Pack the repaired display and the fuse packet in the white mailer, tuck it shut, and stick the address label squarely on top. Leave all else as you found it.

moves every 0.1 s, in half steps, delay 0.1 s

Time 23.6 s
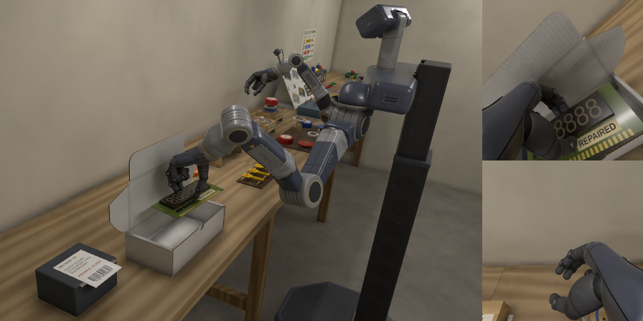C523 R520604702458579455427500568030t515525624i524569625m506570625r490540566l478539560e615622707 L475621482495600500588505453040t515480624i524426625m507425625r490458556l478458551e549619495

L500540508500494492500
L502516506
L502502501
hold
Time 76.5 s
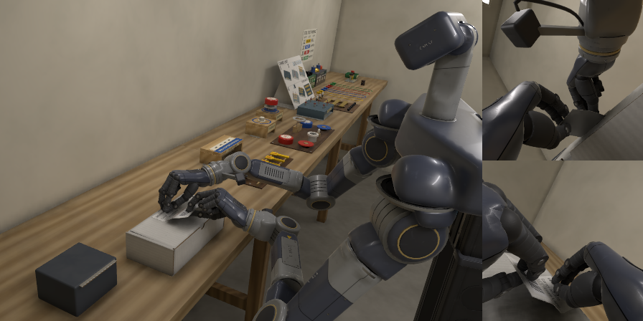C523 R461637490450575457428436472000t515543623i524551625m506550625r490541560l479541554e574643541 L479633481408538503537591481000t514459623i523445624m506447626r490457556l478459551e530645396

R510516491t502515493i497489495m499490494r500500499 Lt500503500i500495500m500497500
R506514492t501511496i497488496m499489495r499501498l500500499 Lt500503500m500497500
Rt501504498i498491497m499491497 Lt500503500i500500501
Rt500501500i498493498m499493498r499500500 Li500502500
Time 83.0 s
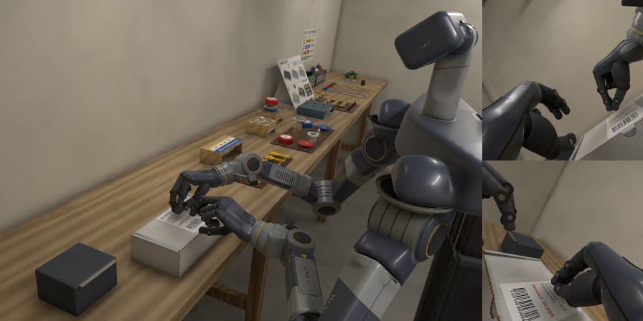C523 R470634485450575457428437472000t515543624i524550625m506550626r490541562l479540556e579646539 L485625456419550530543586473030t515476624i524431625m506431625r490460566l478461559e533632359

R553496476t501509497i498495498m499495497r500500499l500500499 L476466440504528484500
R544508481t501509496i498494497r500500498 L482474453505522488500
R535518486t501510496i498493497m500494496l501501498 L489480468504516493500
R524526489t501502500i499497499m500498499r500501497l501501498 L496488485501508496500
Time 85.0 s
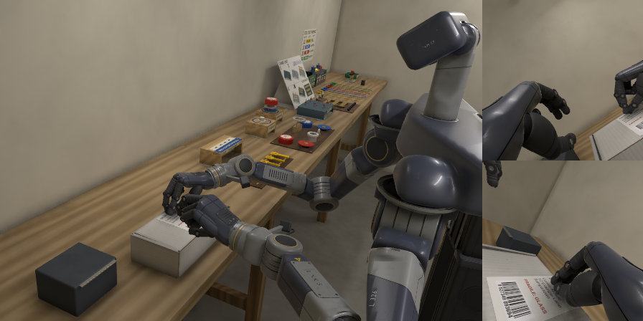C523 R464637487450575457428436472000t516544623i525549625m506549626r490541562l478540555e576643541 L480618444433557547547582467030t515476624i524431625m506431625r490460566l478461559e545608334

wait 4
L502500501
hold
hold
hold
R499500502
R501492502
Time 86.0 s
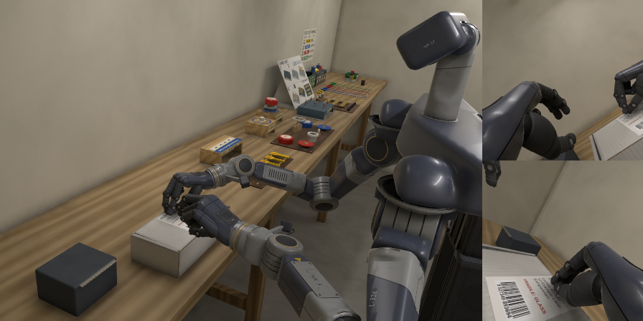C523 R464637488450575457428436472000t516544623i525549626m506549626r490541562l478540555e576643541 L480618444433558547547582467030t515476624i524431625m506431625r490460566l478461559e545608334

R509476504502502499500
R523460508503506503500t500501499i499499499m500500498l501500501
R544454516506510505500t500496500i500506501m500506499r500500501l501500502
R562458521508514506500t500487501i501514502m501516501r500500502l501499502
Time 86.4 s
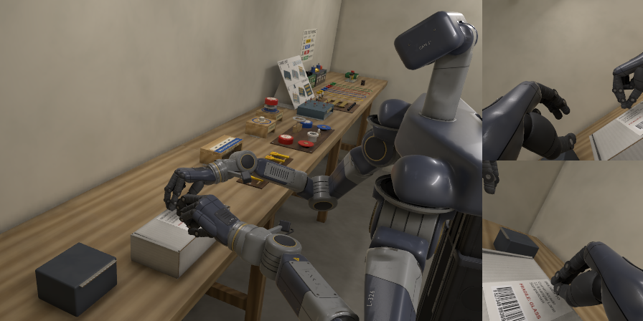C523 R465633489449576459428436473000t515543624i524549625m506549626r490541562l478540556e576643541 L480618444433558547547582467030t515476624i524431625m506431625r490460566l478461559e545608334

R572460527510518507500t500481501i501521501m500521501l500499503
R575462528512520507500t500483501i501520500m500517500r500500502l500500502
R572464527512520507500i499513498r500500502l500500502
R567468524510518505500e542522473
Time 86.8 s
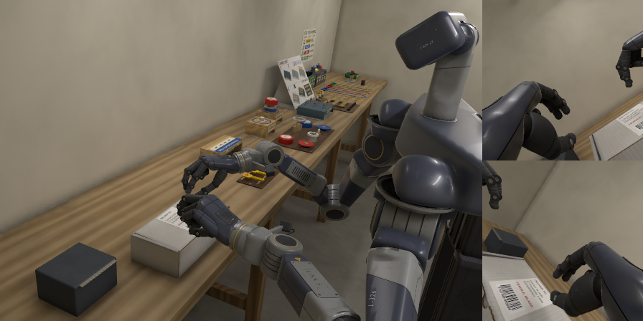C523 R480624495441575472428435477025t515526625i524565627m506568626r490541564l479539559e587649537 L480618444433558547547582467030t515476624i524431625m506431625r490460566l478461559e545608334

R553478518507514504500r500499501e530514481
R534486511505508503500r500499501
R516492506
hold
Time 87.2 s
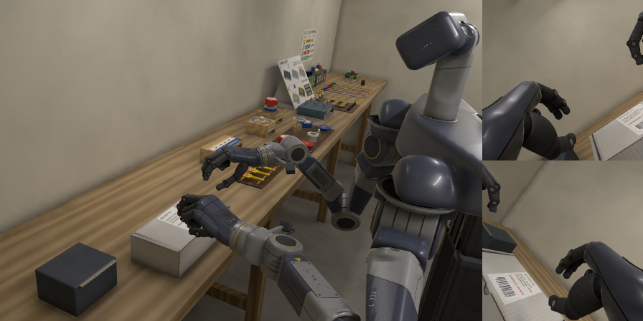C523 R491619499435574483428433481034t515522625i523571626m506571625r490540566l479539560e594653532 L480618444433558547547582467030t515476624i524431625m506431625r490460566l478461559e545608334

hold
R502500499
hold
hold
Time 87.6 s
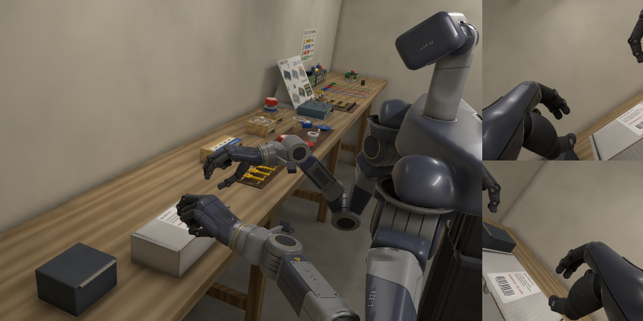C523 R491619499435574483428433481035t515522625i523572626m506572625r490540566l479539560e594653532 L480618444433558547547582467030t515476624i524431625m506431625r490460566l478461559e545608334

hold
hold
hold
hold
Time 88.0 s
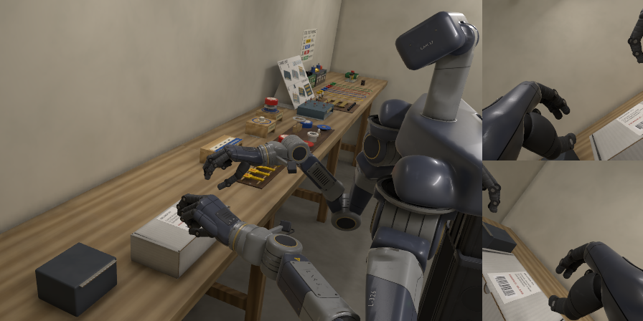C523 R491619499435574483428433481035t515522625i523572626m506572625r490540566l479539560e594653532 L480618444433558547547582467030t515476624i524431625m506431625r490460566l478461559e545608334

hold
hold
hold
hold
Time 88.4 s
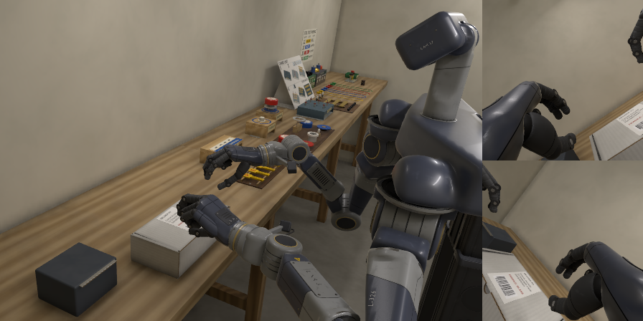C523 R491619499435574483428433481035t515522625i523572626m506572625r490540566l479539560e594653532 L480618444433558547547582467030t515476624i524431625m506431625r490460566l478461559e545608334

done
